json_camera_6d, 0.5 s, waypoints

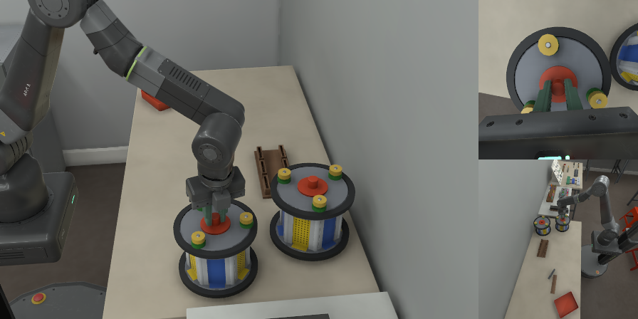R -52 123 1097, -5 70 71, 93 -24 29, 20. Base. Camera 903, -2 -81 -59
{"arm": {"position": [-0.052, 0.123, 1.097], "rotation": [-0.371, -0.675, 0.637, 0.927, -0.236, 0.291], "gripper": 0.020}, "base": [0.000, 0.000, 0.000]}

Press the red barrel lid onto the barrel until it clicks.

{"arm": {"position": [-0.052, 0.122, 1.097], "rotation": [-0.372, -0.675, 0.637, 0.927, -0.236, 0.291], "gripper": 0.036}, "base": [0.000, 0.000, 0.000]}
